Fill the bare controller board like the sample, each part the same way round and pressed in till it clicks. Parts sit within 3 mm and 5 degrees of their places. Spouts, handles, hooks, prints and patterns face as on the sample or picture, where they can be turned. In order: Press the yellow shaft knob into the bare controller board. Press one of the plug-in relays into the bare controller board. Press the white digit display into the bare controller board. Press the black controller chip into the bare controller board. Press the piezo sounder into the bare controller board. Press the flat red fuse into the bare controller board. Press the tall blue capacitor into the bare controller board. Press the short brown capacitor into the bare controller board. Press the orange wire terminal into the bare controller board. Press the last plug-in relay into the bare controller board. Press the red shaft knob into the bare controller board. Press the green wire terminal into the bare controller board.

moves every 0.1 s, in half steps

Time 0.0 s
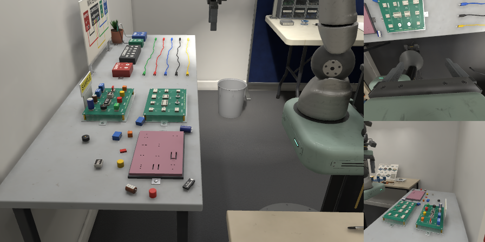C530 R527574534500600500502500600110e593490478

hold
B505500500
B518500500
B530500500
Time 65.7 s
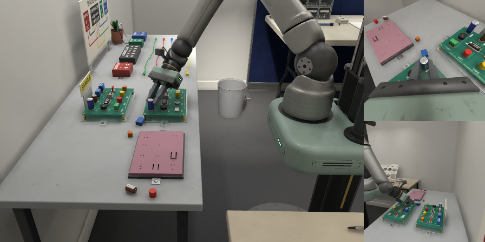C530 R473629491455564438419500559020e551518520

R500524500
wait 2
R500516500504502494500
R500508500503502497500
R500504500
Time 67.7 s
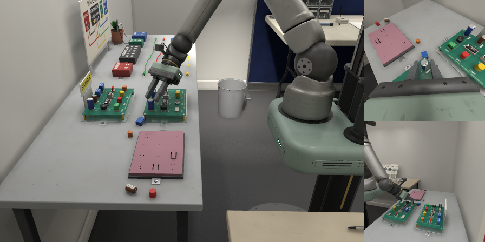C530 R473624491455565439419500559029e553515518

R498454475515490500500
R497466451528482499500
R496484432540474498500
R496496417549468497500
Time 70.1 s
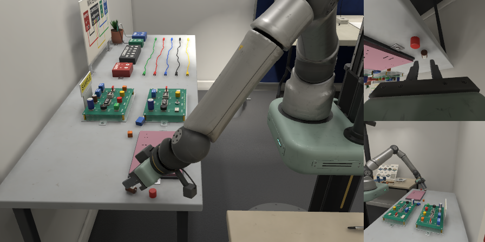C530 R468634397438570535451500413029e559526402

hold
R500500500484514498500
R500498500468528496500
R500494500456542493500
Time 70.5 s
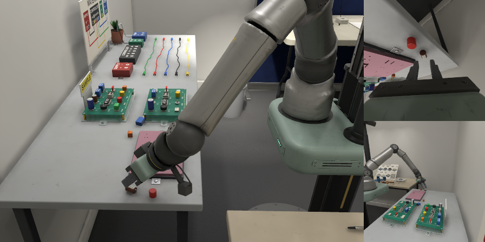C530 R468634396445577532439488422029e557524405

R502494499449554491500
R501494502447562487500
R500496500449566487500
R500496500454568483500
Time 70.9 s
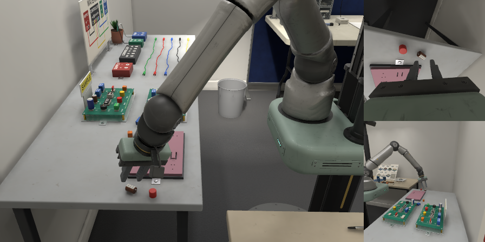C530 R468633396465591521409473468029e548519417

R502498499457568481500
R500498500463572479500
R500498500468572474500
R499500498471572473500
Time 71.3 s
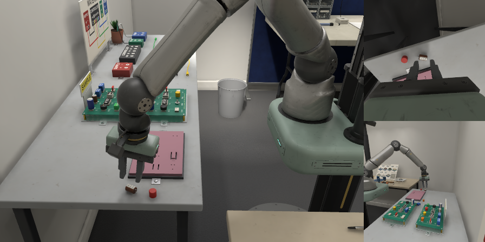C530 R468632396489599507404488527029e539520426

R500500500475574471500e465522519
R502500499482576466500
R500500500485574465500
R500500500491574463500
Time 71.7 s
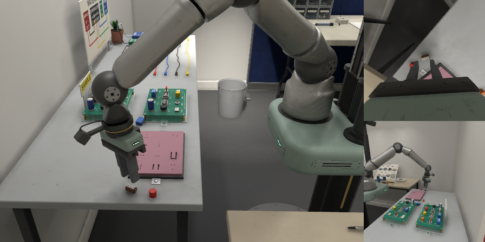C530 R468632396514599492435515575029e532525430

R502502499495572461500
R499502498499570457500
R500502500505570455500
R500504500509568453500
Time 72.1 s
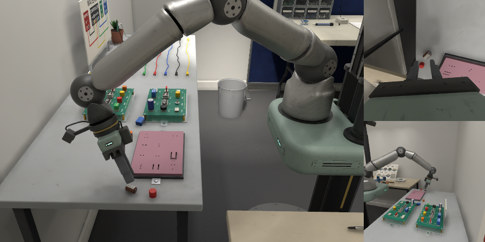C530 R468633396538590479491526596029e523535433

R502504499512566452500
R500506500515562448500
R500506500518556449500
R500508500516542461500
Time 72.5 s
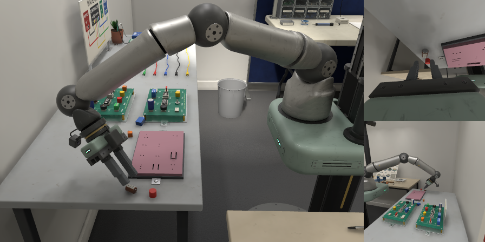C530 R468634396558575468540508591029e514549435

R502508499512528471500
R502506499506514484500
hold
R500500500500502500500
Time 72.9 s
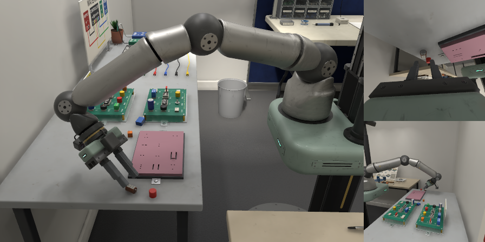C530 R468635396562571465549500587029e512555436

R500500500
R500500500500500500500
R499502498
R499514498498500501500
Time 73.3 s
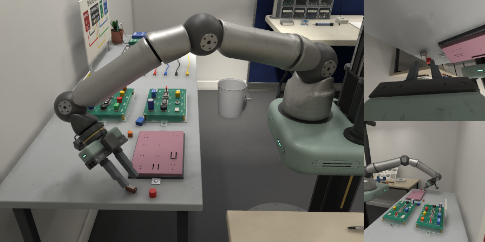C530 R468635396561571465549500587029e512555437

R500526500
R500530500498502501500
R500524500
R500514500
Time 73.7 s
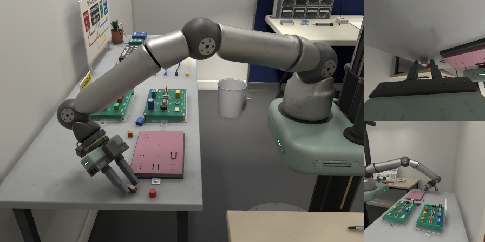C530 R468641396561570464550501586029e511558437

hold
hold
hold
R500500500500500500471
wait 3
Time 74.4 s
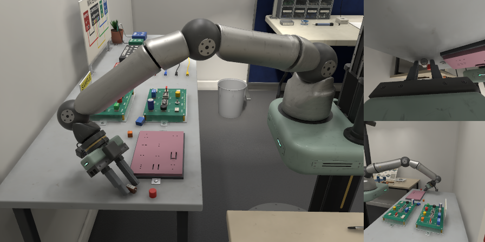C530 R468641396561570464550501586027e511558437

hold
hold
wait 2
R501486513495496504500
R502472530489490511500
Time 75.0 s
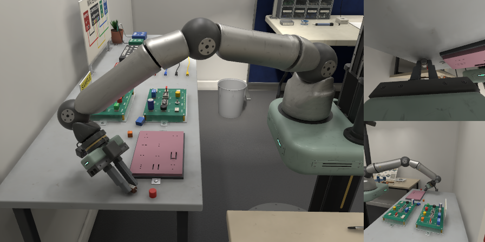C530 R468640397561571463549503587016e511556437

R502464556478482520500
R503464579469474530500
R504464598463468537500e521418561
R507468605461462542500
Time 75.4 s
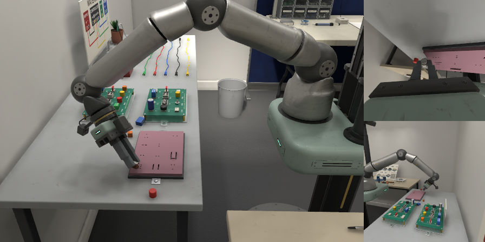C530 R469632413552574458529531590016e514540448

R504474609462460544500
R505474611463460546500
R504476609465460547500
R504478609468460548500
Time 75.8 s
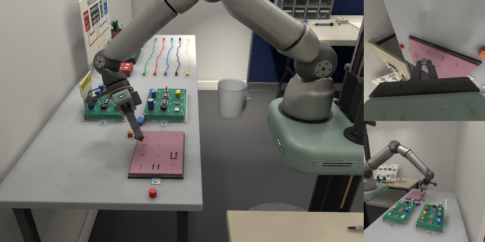C530 R470627437539577450487559580016e520527466

R504480609469460550500
R504482609471460551500
R505484611474460552500e531478574
R505484611475460554500e531486574
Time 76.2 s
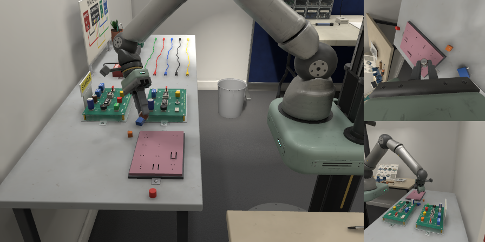C530 R471622461525578442442560555016e527521483

R505486611477460555500e532492576
R505490611480460556500e531498578
R504494609481460558500e529504579
R504496609483462557500
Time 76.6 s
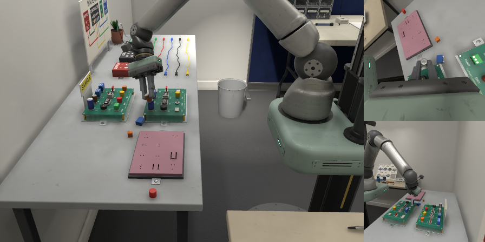C530 R472620485511575435409534524016e534520501

R504502598486466554500
R503512581491472545500
R503528553495480530500
R501540528498490516500
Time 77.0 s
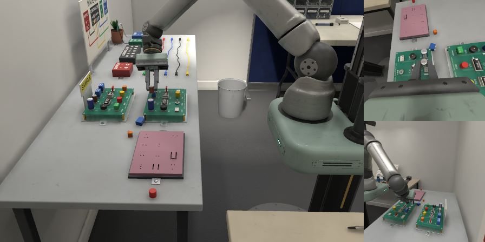C530 R473623503501572430400503502016e538525514

R499542509499496507500
R499534503
R500518500
hold
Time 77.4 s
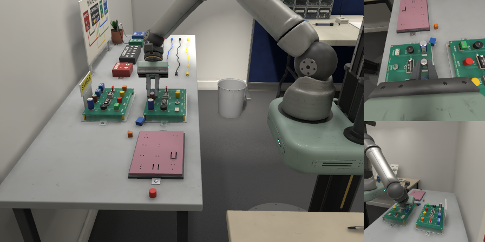C530 R473630504500571430400500500016e536529517

hold
hold
R500502500
R500506500499502498500
R500506500
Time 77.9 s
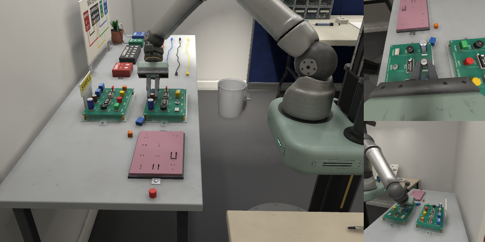C530 R473630504500571430400500501016e536530517

R500504500500500500500
R500504500
R500506500
hold
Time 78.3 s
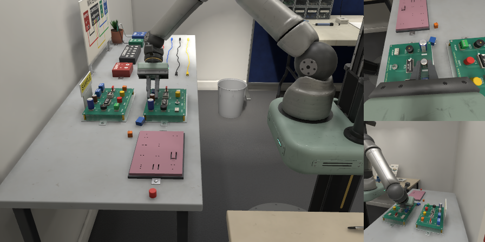C530 R473631504500571429400500501016e536530518

hold
R500512500
R500518500502500499500
R500522500504500500500
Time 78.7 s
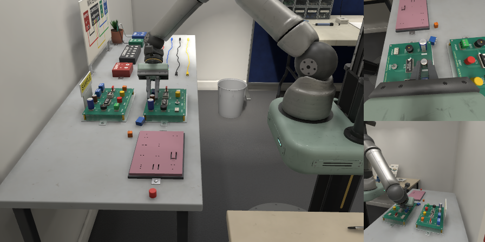C530 R473632504500571429400500501016e535531518

R500526500
hold
R500524500
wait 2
R500516500
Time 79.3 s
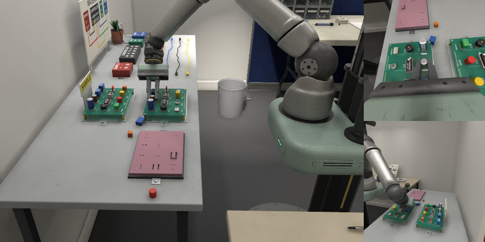C530 R473632504499571429400500501016e535531518

R500508500504502498500
R500502500
R500500500502500499500
R500498500
hold
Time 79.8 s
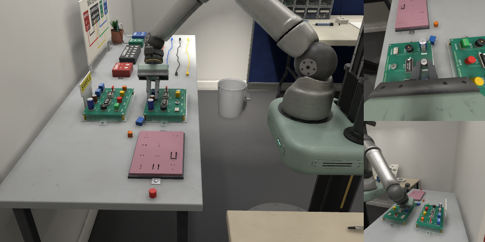C530 R473632504499571430400500501016e536531518

hold
R500498500500500500510
R500498500500500500509
hold
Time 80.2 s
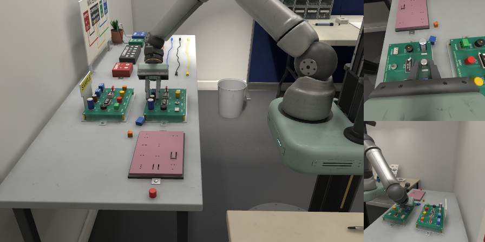C530 R473632504499571430400500501025e536530518

hold
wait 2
R500484500
R498466494
R493452477500498500500
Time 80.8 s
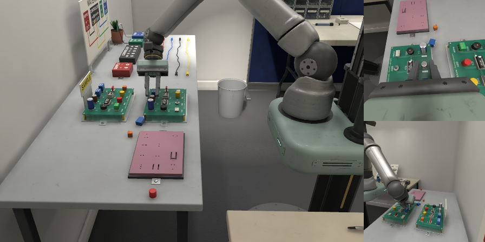C530 R473627503499571430400500501025e537528517

R486448456500494500500
R476458428500492500500
R468476403500490500500e480488452
R463500392500490500500e467504453
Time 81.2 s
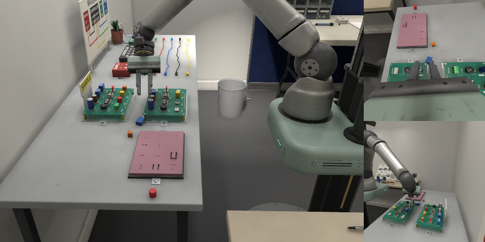C530 R467620486504572430400500494025e535523509

R462520393498490501500e460518461
R465542400498490501500
R469556409500490500500
R478554431500494500500
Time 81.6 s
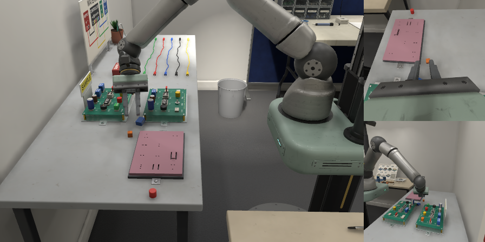C530 R459629465509571430401500487025e526530501

R486544456498496501500
R494524481
R498508494
hold
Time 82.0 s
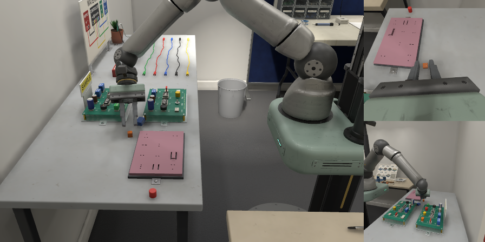C530 R458633461510571430401500486025e522534499

hold
R498512501502498499500
R497524503
R498528501500498500500
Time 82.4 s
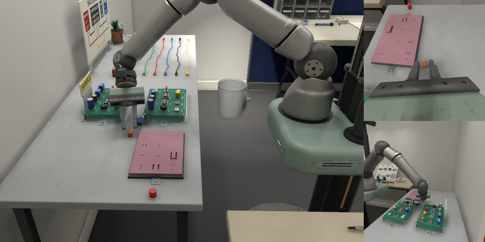C530 R458637461511571430401500485025e521536499

R500522500
R500520500
R498518501
hold
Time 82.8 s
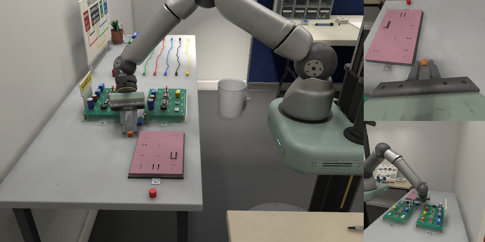C530 R458641461511571430401500484025e519539500

R500504500
hold
hold
R500500500500500500475
hold
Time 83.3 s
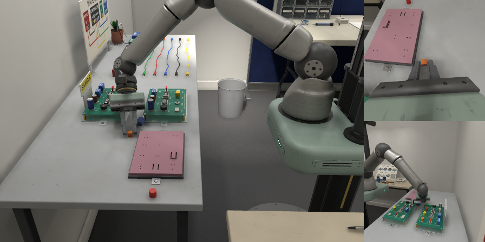C530 R458641461511571430401500484014e519539500

hold
hold
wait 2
R500494500510504494500
R500488500522508484500
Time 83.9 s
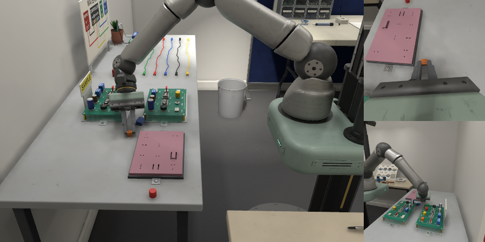C530 R458640461512574434401504487014e519538499

R499488498536512476500
R498492501548516469500
R500494500555520466500
R500496500560524468500
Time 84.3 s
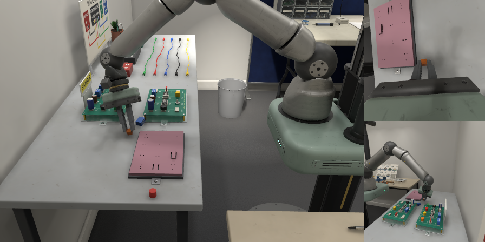C530 R458639461524589461404528506014e517533482

R500498500562524472500e485508391
R500500500563524474500
R500502500564526477500
R500502500566526481500
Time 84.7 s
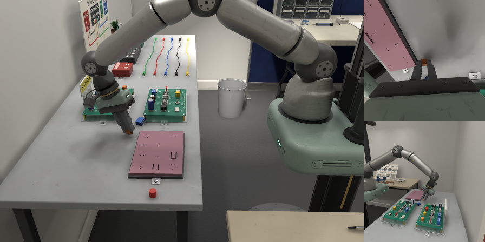C530 R458639461537593499415534540014e514537460

R499502498567524483500
R500502500566524486500
R500504500565522490500
R500506500562518493500
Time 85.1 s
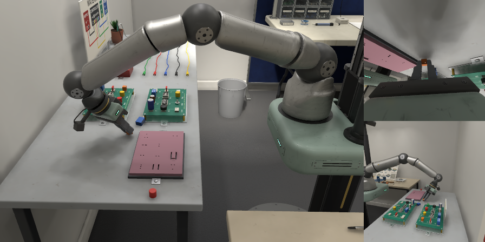C530 R458639461548580536427515567014e511551443

R502512499549514497500
R502512499532508500500
R500506500515504500500
hold
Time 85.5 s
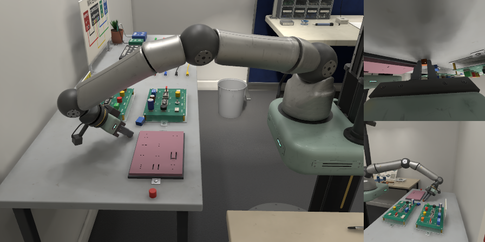C530 R458641461551571549431500572014e510561436

R501502502
R500502500499500498500
hold
hold
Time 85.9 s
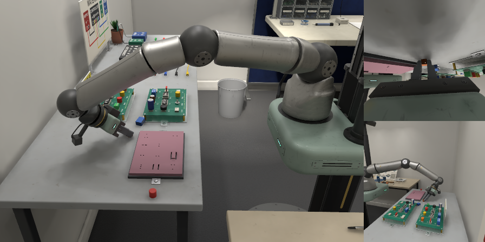C530 R458641461552570549431501572014e510562437

R500502500500500500510
hold
hold
hold
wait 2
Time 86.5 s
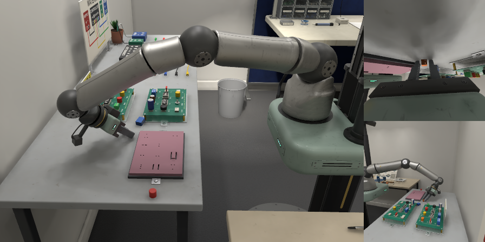C530 R458641461552570549431501572024e509562437

R500500500490500508500
R500500500484500518500
R501498502477500527500
R500500500470500532500
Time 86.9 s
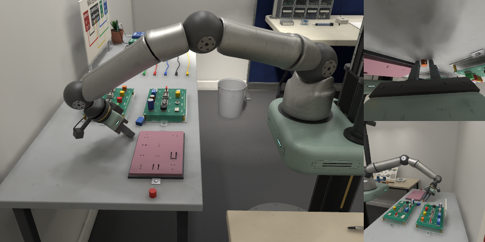C530 R458641461543581540431501572024e513551438

R500498500466500534500e535408522
R500498500467500535500
R500498500467500535500
R501498502467500535500
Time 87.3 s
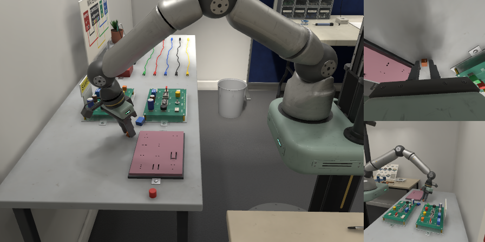C530 R458641461519597518430501572024e520532444

R500500500466500534500
R499500498464500534500
R498500501465500536500
R500500500467500535500
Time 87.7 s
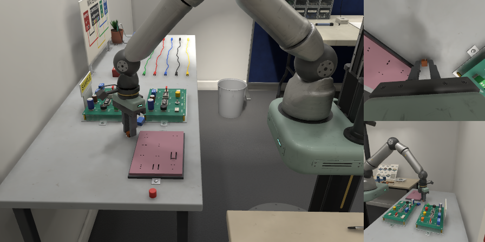C530 R458641461493599492430501572024e527520459

R500502500467500535500
R498502501466500534500e519488624
R499500503469500530500e518504627
R500502500473500529500e518520638
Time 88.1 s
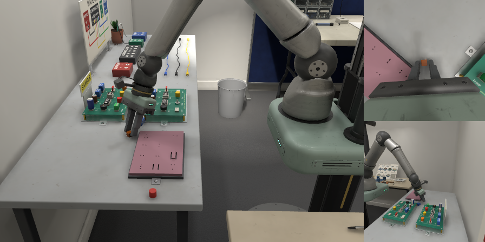C530 R458641461469590469430500572024e531517484

R500504500476500525500
R500502500477500523500
R498498501482500518500
R496498502
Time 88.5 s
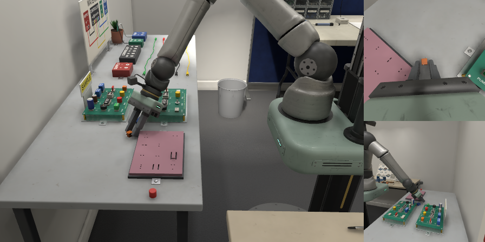C530 R458641462454578457431500572024e537527516

hold
hold
hold
hold
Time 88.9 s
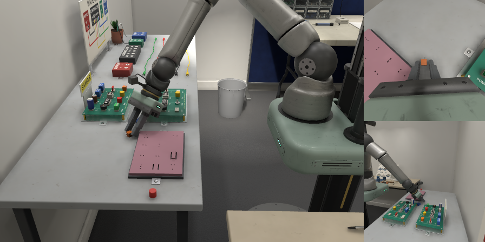C530 R458641461454577456431500572024e537528517

R500500500498500501476
hold
hold
hold
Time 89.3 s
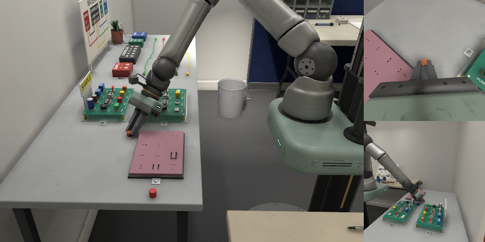C530 R458641461454576455431500572014e537529518

hold
hold
R506484510508498499500
R514466524518496497500
R524450542531492496500
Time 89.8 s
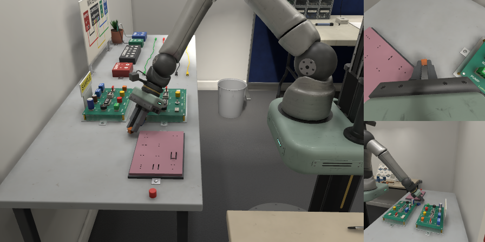C530 R459638464455580459429496571014e539521511

R530442557538488493500
R537438563544488490500
R539444568549488488500
R539454573551486487500
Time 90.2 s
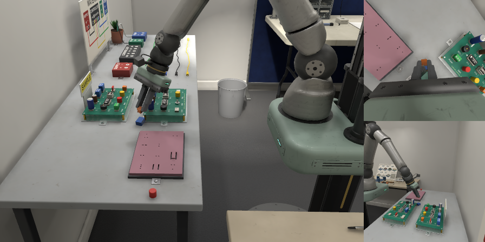C530 R467625477463591483422480560014e548503481

R540464574550484485500
R543474577551484483500
R543480577551484481500
R541486576550484479500
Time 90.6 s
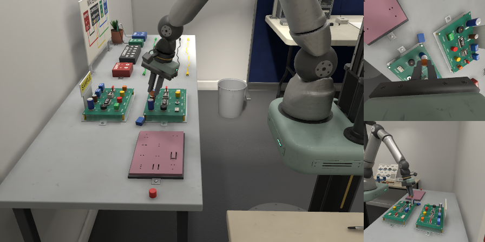C530 R476619493474596514413471540014e553499465

R541492578551484477500
R542500575550484475500
R542506575549484473500
R541516576548486474500e453546420
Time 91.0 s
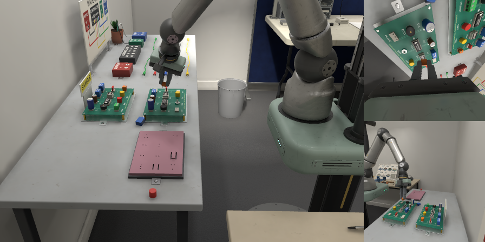C530 R485618510487588545405476519014e549503452

R541524576547486472500
R538534571544486471500
R536542565540488472500
R527540549530492479500
